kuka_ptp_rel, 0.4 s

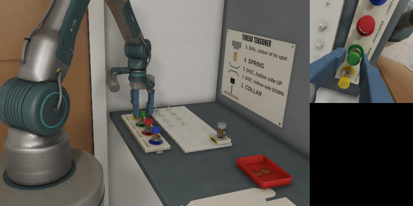R joints 6 29 113 0 37 -51, 523 -56 61, 0 0 -100, -71 71 0, 38. Torso joints 124. Base. Camera -549 -507 517, 89 32 -33, 34 -94 2

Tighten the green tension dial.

PTP_REL {A1 1.87, A2 -0.20, A3 0.28, A4 0.47, A5 -0.01, A6 -53.61}
